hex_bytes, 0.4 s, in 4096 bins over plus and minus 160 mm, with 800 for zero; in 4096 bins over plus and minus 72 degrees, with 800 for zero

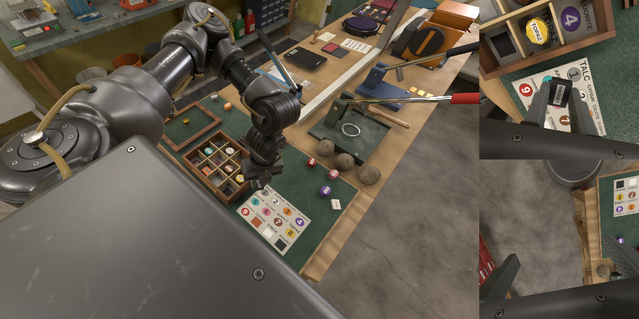R 340 271 -7, 0 100 0, -74 0 67, 110. L 61 585 314, 0 100 0, 97 0 23, 25. Base. Head 42 55. Camera 685, 0 82 57, 100 0 0

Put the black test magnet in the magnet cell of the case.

80080080080080080000098D458881800800527CDF800800800800800
